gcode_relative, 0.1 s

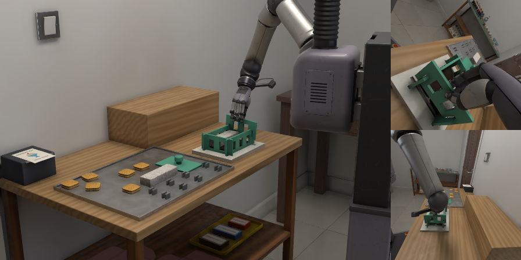R 372 -306 898, 5 7 -100, 5 100 8, 0, tips 14 35 103, 18 49 105, 5 46 103, -10 59 103. Base. Camera -174 1415 1421, 37 -88 -30, -92 -38 -1

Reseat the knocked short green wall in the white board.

G91 G1 X0.0 Y0.1 Z-1.6
